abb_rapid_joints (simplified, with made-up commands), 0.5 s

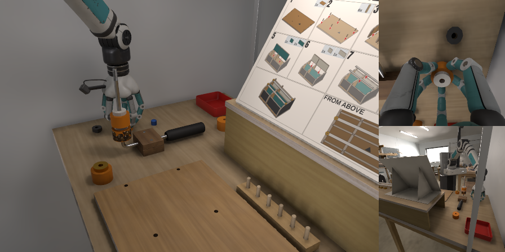R joints 5 53 82 0 45 8, 679 -58 30, 0 0 -100, 97 -24 0, 40, tips 0 -27 146, 27 -9 146, 16 23 146, -17 23 146, -26 -9 146. Torso joints 672. Base. Camera -90 -503 455, 85 26 -45, 29 -96 0
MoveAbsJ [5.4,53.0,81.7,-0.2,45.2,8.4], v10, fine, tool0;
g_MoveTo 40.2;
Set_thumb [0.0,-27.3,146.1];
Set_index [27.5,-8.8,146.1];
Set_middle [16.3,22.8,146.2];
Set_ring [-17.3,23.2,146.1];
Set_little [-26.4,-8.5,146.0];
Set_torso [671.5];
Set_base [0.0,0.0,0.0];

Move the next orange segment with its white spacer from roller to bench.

MoveAbsJ [5.4,53.1,81.7,-0.2,45.1,8.4], v10, fine, tool0;
g_MoveTo 43.9;
Set_thumb [0.0,-29.4,146.3];
Set_index [30.1,-9.4,146.6];
Set_middle [16.4,23.8,146.2];
Set_ring [-18.3,24.6,145.6];
Set_little [-29.2,-9.6,146.5];
